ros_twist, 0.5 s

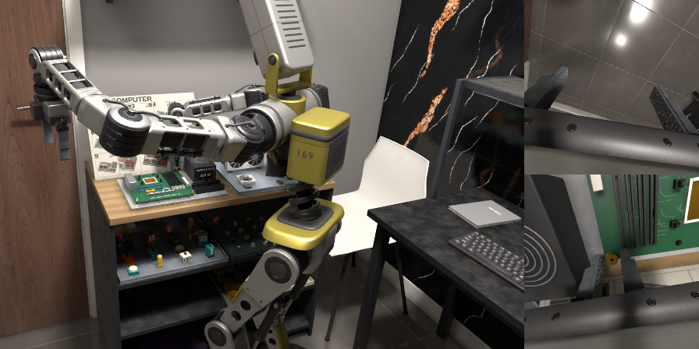R 538 -153 45, 0 0 -100, 51 86 0, 23. L 433 443 332, 0 0 -100, -92 39 0, 110. Base. Camera -513 1184 798, 42 -81 -41, -87 -49 7

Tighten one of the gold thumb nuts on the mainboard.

right_twist: {linear: {x: -0.001, y: 0.000, z: 0.000}, angular: {x: 0.00, y: 0.00, z: 2.06}}
right_gripper: {position: 0.023}
left_twist: {linear: {x: 0.000, y: 0.000, z: 0.000}, angular: {x: 0.00, y: 0.00, z: 0.00}}
left_gripper: {position: 0.110}
cmd_vel: {linear: {x: 0.000, y: 0.000}, angular: {z: 0.000}}
